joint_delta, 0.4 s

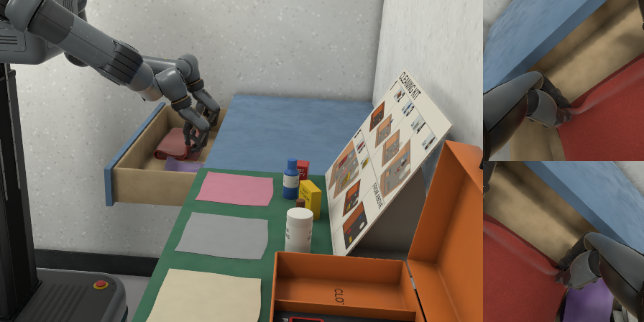R joints 62 -4 -97 70 36 -71 103, 436 211 719, -21 0 -98, 98 0 -21, 1, tips 17 34 124, 24 52 125, 6 50 124, -14 43 56. L joints -14 39 -5 105 32 -61 11, 440 410 717, -21 0 -98, -98 0 21, 0, tips 16 -35 124, 24 -51 125, 6 -51 124, -14 -43 56. Torso joints 653. Base. Camera 712 -1488 1336, -7 93 -36, 100 8 3

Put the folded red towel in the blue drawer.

R500501493504482498513532t500486499i502521499m500524500r500498508 L491495505503499523495530t501515499i502479500m500480500r500502508 B500500500
